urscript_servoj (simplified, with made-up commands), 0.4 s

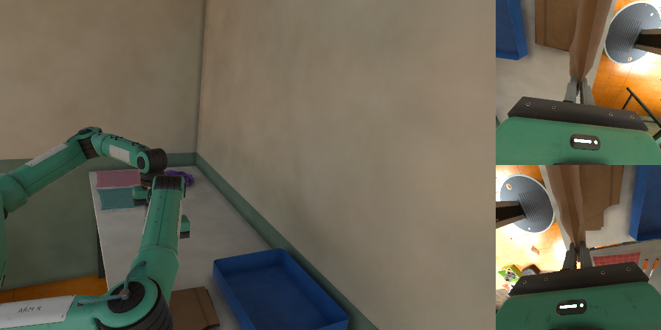R joints 107 29 -85 100 -73 100 -17, 543 -83 315, 0 0 -100, 100 1 0, 7. L joints 114 36 -95 103 111 -95 -23, 543 137 315, 0 0 -100, -100 0 0, 8. Torso joints 592. Base. Camera 352 -903 889, 42 85 -32, 91 -41 11
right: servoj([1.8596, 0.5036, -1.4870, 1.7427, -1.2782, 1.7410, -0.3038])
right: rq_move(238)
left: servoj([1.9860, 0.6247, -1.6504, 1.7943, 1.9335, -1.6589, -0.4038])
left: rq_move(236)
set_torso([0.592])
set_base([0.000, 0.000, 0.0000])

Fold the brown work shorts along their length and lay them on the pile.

right: servoj([1.8504, 0.4902, -1.4972, 1.6515, -1.3304, 1.7426, -0.3874])
right: rq_move(243)
left: servoj([1.9589, 0.5725, -1.6483, 1.6788, 1.8971, -1.6623, -0.4684])
left: rq_move(239)
